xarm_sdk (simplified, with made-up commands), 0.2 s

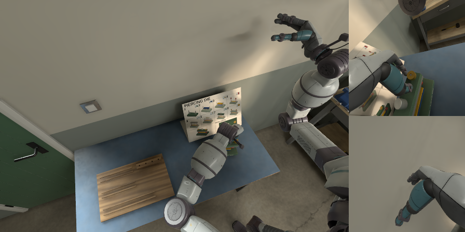R 622 -471 741, 93 36 0, 36 -93 5, 119, tips 21 -14 152, 30 130 154, 6 130 155. L 531 -276 129, -1 0 -100, -4 100 0, 17, tips 21 -32 153, 23 -84 154, 9 -55 81. Base. Camera 418 318 1156, 41 -37 -83, -71 -71 -3
right.set_servo_cartesian([622.5, -470.8, 740.6, 93.7, -86.8, 107.1])
right.set_gripper_position(850)
right.move_thumb(21.4, -13.6, 151.9)
right.move_index(29.9, 129.6, 153.6)
right.move_middle(5.8, 130.3, 154.5)
left.set_servo_cartesian([531.1, -276.0, 129.5, 179.8, -0.3, -177.9])
left.set_gripper_position(121)
left.move_thumb(21.5, -32.2, 153.1)
left.move_index(23.0, -84.0, 154.5)
left.move_middle(9.1, -55.2, 80.8)
base.move(0.0, 0.0, 0.0)

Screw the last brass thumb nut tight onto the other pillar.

right.set_servo_cartesian([621.6, -470.0, 741.3, 93.5, -86.8, 107.3])
right.move_thumb(21.2, -13.5, 151.9)
right.move_index(30.0, 129.5, 153.6)
right.move_middle(5.7, 130.2, 154.5)
left.set_servo_cartesian([511.4, -269.8, 129.5, 179.8, -0.3, -174.4])
left.set_gripper_position(130)
left.move_thumb(21.5, -31.3, 153.1)
left.move_index(23.0, -84.8, 154.5)
left.move_middle(9.1, -55.2, 87.8)
